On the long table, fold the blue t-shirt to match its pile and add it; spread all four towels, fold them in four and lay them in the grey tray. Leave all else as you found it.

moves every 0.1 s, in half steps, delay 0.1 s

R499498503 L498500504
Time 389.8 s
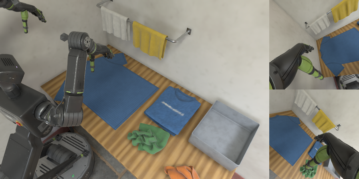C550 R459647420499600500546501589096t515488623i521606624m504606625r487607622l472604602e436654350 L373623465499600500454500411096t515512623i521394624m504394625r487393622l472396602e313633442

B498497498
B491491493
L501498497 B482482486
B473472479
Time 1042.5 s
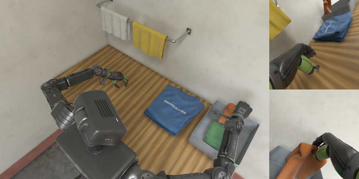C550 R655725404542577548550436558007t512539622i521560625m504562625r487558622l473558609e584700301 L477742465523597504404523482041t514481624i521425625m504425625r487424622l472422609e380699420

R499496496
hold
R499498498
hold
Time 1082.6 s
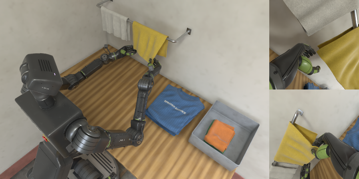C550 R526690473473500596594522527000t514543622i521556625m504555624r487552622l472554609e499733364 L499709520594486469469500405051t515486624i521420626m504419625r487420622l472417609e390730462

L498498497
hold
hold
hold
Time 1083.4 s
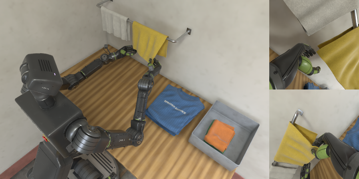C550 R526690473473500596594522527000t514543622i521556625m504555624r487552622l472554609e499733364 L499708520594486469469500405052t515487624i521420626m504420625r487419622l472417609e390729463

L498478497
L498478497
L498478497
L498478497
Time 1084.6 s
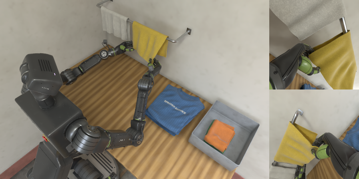C550 R526690473473500596594522527000t514543622i521556625m504555624r487552622l472554609e499733364 L499699520594486469469500405052t515487624i521420626m504420625r487419622l472417609e386724468

hold
hold
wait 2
Lt500497500i500503500m500503500r500503500l500503500
Lt500495500m500501500r500506500l500506500
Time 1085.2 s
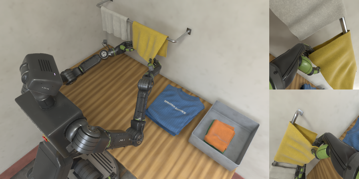C550 R526690473473500596594522527000t514543622i521556625m504555624r487552622l472554609e499733364 L499699520594486469469500405051t515486624i521420626m504420625r487420622l472417609e386724468

Lt500497500m500502500r500502500l500502500
Lt500494500i500503500m500502500r500505500l500506500
Lt500498500i500503500m500504500r500501500l500502500
Lt500497500m500501500r500505500l500505500
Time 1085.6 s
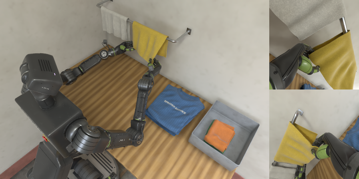C550 R526690473473500596594522527000t514543622i521556625m504555624r487552622l472554609e499733364 L499699520594486469469500405042t515481624i521424626m504423625r487425622l472424610e386724468

L498496497t500498500i500504500m500503500r500503500
Lt500497500m500501500r500505500l500504500
Lt501491499i500506499m500503500l500503500
Lt500499500i500502500m500501500r500503500l500503500
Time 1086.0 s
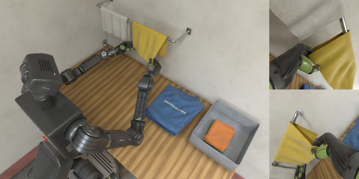C550 R526690473473500596594522527000t514543622i521556625m504555624r487552622l472554609e499733364 L499698520594486469469500405032t516475624i521430625m504426625r488430622l472428610e386724468

Lt500494499i500505499m500503499r500503500l500504500
Lt499502500i500499500m500501500
Lt500494499i500503499m500502499r500502500
Lt500501501i500500501m500502501r500499500l500498500
Lt500497500i500502500m500501500r500501500l500501500
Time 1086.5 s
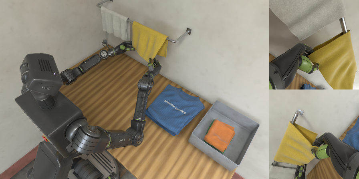C550 R526690473473500596594522527000t514543622i521556625m504555624r487552622l472554609e499733364 L499699520594486469469500405028t515473624i521432625m504429625r488432622l472430610e386724468

Lt500503501i500499501m500502501r500498500l500498500
Lt500496499i500503499r500503500l500503500
Lt501488497i500506498m500503499r500503500
Lt502480494i500511497m500505498r500504500l500504500
hold
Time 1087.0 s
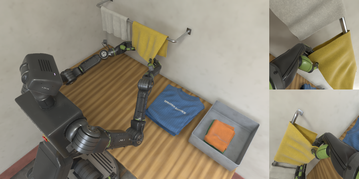C550 R526690473473500596594522527000t514543622i521556625m504555624r487552622l472554609e499733364 L499699520594486469469500405008t517459620i521440623m504433624r488436622l472434610e386724468

Lm500504499r500502500l500502500
Lt500495499i500504500m500503500r500502500l500502500
Lr500502500l500502500
Lt500494499i499505499m500502500r500502500l500502500
Lt500493498i499506498m500503500r500503500l500503500
Li499507498r500503500
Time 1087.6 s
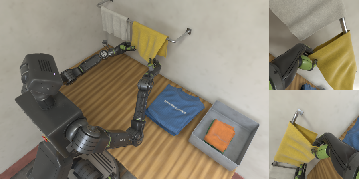C550 R526690473473500596594522527000t514543622i521556625m504555624r487552622l472554609e499733364 L499699520594486469469500405002t516456621i521440624m504438624r488439622l472438610e386724468

Lt500492497m500503500r500503500l500503500
Li500508498
Li500509498r500502500l500502500
Lt501491497m500502500
Li500509497r500502500l501502500
Lt501490496i500509497
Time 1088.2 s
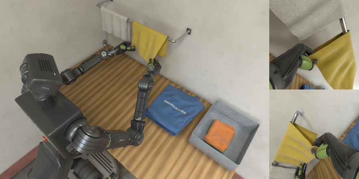C550 R526690473473500596594522527000t514543622i521556625m504555624r487552622l472554609e499733364 L499699520594486469469500405000t516456622i521441625m504442624r488444622l472442610e386724468

Lt501489496i499510497m500502500r500502500l500502500
hold
Lm500502499
Lt501488495i500511496m500502499r500501500l500501500
Lr500501500
Ll500501500
Lr500501500
Li499511496
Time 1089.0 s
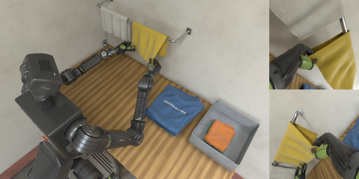C550 R526690473473500596594522527000t514543622i521556625m504555624r487552622l472554609e499733364 L499699520594486469469500405000t516456622i521442625m504443624r488446622l472444610e386724468

hold
hold
hold
hold
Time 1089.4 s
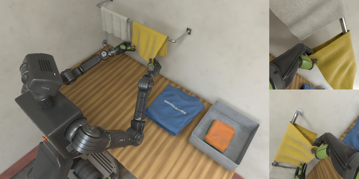C550 R526690473473500596594522527000t514543622i521556625m504555624r487552622l472554609e499733364 L499699520594486469469500405000t516456622i521442625m504443624r488446622l472444610e386724468

hold
hold
hold
hold
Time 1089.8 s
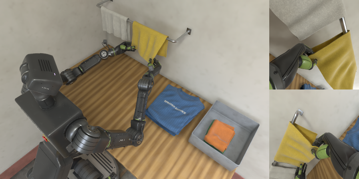C550 R526690473473500596594522527000t514543622i521556625m504555624r487552622l472554609e499733364 L499699520594486469469500405000t516456622i521442625m504443624r488446622l472444610e386724468

hold
hold
hold
hold
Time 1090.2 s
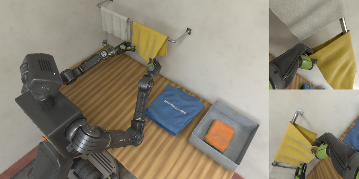C550 R526690473473500596594522527000t514543622i521556625m504555624r487552622l472554609e499733364 L499699520594486469469500405000t516456622i521442625m504443624r488446622l472444610e386724468

hold
hold
hold
hold
hold
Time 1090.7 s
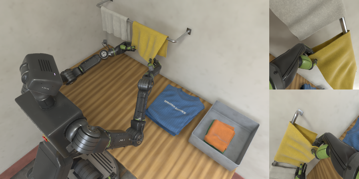C550 R526690473473500596594522527000t514543622i521556625m504555624r487552622l472554609e499733364 L499699520594486469469500405000t516456622i521442625m504443624r488446622l472444610e386724468

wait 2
L490490488498498504500e484496508
R499496496 L481484479493496507500e467496512
R498494494498500501500 L477480472491494508500
R497494492 L475480469490494511500
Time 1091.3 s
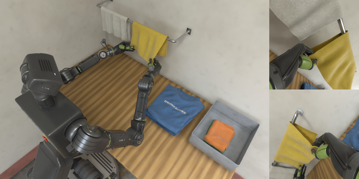C550 R526690473473501596594523526000t514543622i521556625m504555624r487552622l472554609e499733364 L495696516596489473472494404000t516456622i521442625m504443624r488446622l472444610e381725469

R499494491498500504500 L472476468489492512500
R498494489 L471474466487490513500
R495490489498498501500 L467472464485490514500
R493490486497500502500 L465470461485490517500m500502499
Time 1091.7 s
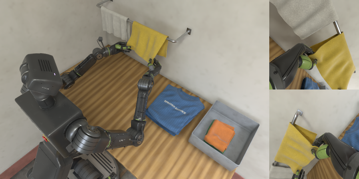C550 R526689471472502596593525527000t514543622i521556625m504555624r487552622l472554609e500733364 L488691509598497481481481404000t516456622i521442625m504442624r488446622l472444610e382732464

R490488485495500503500 L464468456485490517500
R486486483493500507500 L463466455485492517500
R482480476488502510500 L466468455485494517500
R476476470483504511500 L467468457485496517500
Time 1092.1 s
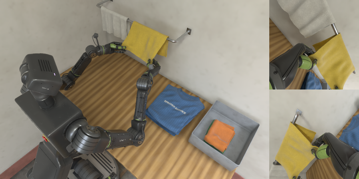C550 R523686467473506596592531524000t514543622i521556625m504555624r487552622l472554609e501731364 L481686502599506487490470405000t515456622i521442625m504442624r488446622l472444610e383731464

R472474468482504512500 L469470460485500517500
R468472466484502513500e518472512 L471472464487500516500
R467474464486502512500 L475476469488498515500
R470476465487502509500 L479478471489500512500
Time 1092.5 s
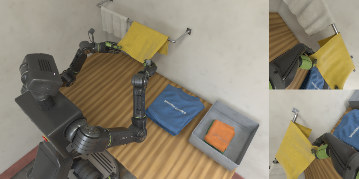C550 R516681459475516595589543516000t514543622i521556625m504555624r487552622l472554609e504726367 L474680494598517488497458409000t515456621i521442625m504442624r488446622l472444610e385725468

R472476468488500508500 L481480474492500510500
R475478473490500507500 L483480478494500509500
R486486483 L490488485494500506500
R493494493498500501500 L496494493
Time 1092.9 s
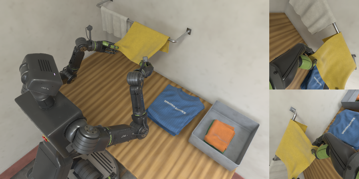C550 R512678455475521594587547513000t514543622i521556625m504556624r487552622l472554609e506722370 L471677491597521488499453412000t515456621i521442625m504442624r488446622l472444610e387721470

R499498498
hold
hold
hold
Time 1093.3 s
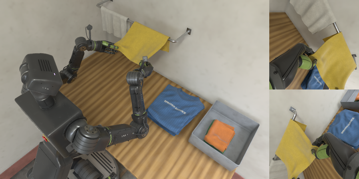C550 R513678455475521594587547513000t514543622i521556625m504556624r487552622l472554609e506722370 L472677491597521488499453412000t515456621i521442625m504442624r488446622l472444610e387721470

B496500500
B485500500
B469500499
B457500499
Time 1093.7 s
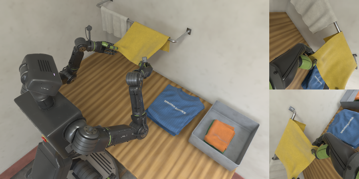C550 R510679452474521594587547513000t514543622i521556625m504556624r487552622l472554609e502722365 L469678487597522487499453412000t515456621i521442625m504442624r488446622l472444610e383721465

B452500498
B458500499
B470500499
B487500500
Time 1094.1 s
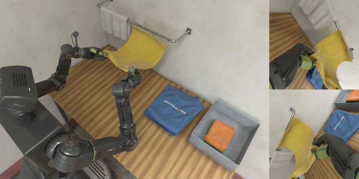C550 R495676434475521595588546513000t514543622i521556625m504556624r487552622l472554609e490722351 L454676469597521487498454411000t515456621i521442625m504442624r488446622l472444610e372721452

hold
hold
hold
hold
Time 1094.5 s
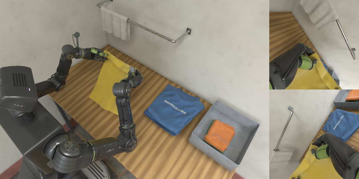C550 R498678438475521594587547513000t514543622i521556625m504556624r487552622l472554609e490722351 L457678473597522487499453412000t515456621i521442625m504442624r488446622l472444610e372721452

hold
hold
hold
hold
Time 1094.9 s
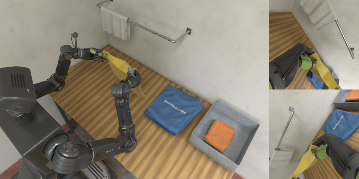C550 R497678436475521595587547513000t514543622i521556625m504556624r487552622l472554609e490722351 L456677472597521487499453412000t515456621i521442625m504442624r488446622l472444610e371721452

hold
hold
hold
hold
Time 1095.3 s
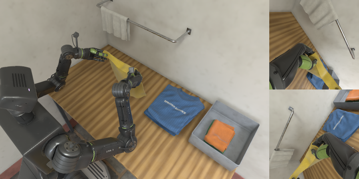C550 R497678436475521595587547513000t514543622i521556625m504556624r487552622l472554609e490722351 L456677472597521487499453412000t515456621i521442625m504442624r488446622l472444610e371721452

hold
hold
hold
hold
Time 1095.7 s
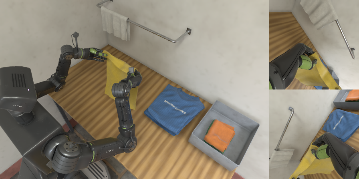C550 R497678436475521594587547513000t514543622i521556625m504556624r487552622l472554609e490722351 L456677472597521487499453412000t515456621i521442625m504442624r488446622l472444610e371721452

hold
hold
hold
hold
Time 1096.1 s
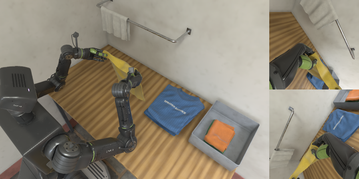C550 R497678436475521595587547513000t514543622i521556625m504556624r487552622l472554609e490722351 L456677472597521487499453412000t515456621i521442625m504442624r488446622l472444610e371721452

hold
hold
hold
hold
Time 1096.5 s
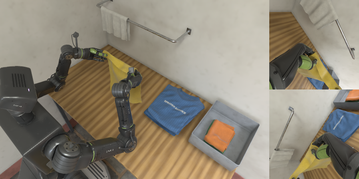C550 R497678436475521594587547513000t514543622i521556625m504556624r487552622l472554609e490722351 L456677472597521487499453412000t515456621i521442625m504442624r488446622l472444610e371721452

hold
hold
hold
hold
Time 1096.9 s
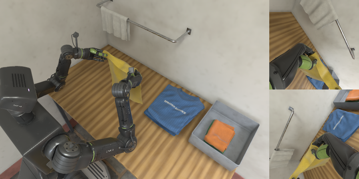C550 R497678436475521594587547513000t514543622i521556625m504556624r487552622l472554609e490722351 L456677472597521487499453412000t515456621i521442625m504442624r488446622l472444610e371721452

hold
hold
hold
hold
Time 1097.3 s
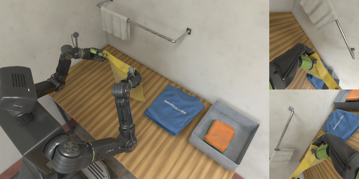C550 R497678436475521594587547513000t514543622i521556625m504556624r487552622l472554609e490722351 L456677472597521487499453412000t515456621i521442625m504442624r488446622l472444610e371721452

hold
hold
hold
hold
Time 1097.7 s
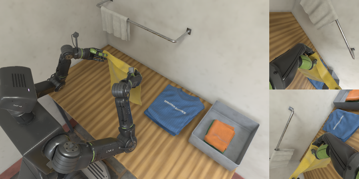C550 R497678436475521594587547513000t514543622i521556625m504556624r487552622l472554609e490722351 L456677472597521487499453412000t515456621i521442625m504442624r488446622l472444610e371721452

hold
hold
hold
hold
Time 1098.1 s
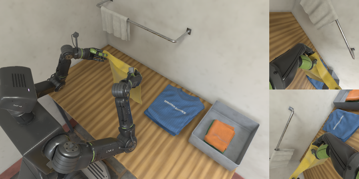C550 R497678436475521594587547513000t514543622i521556625m504556624r487552622l472554609e490722351 L456677472597521487499453412000t515456621i521442625m504442624r488446622l472444610e371721452

hold
hold
hold
hold
